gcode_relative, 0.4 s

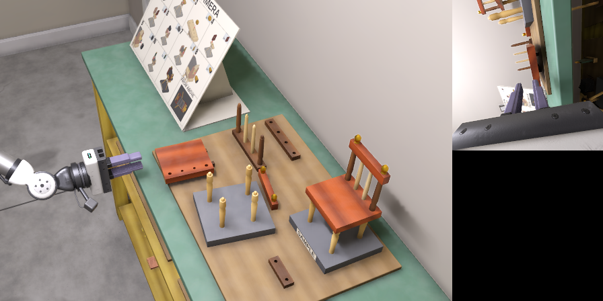R 739 175 56, 100 -5 -1, -1 -1 -100, 21. Base. Camera 514 -765 1020, 32 64 -70, 90 -43 2

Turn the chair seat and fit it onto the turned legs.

G91 G1 X-7.5 Y-9.4 Z-5.3 A0.3 B-0.7 C-2.8 S20.9
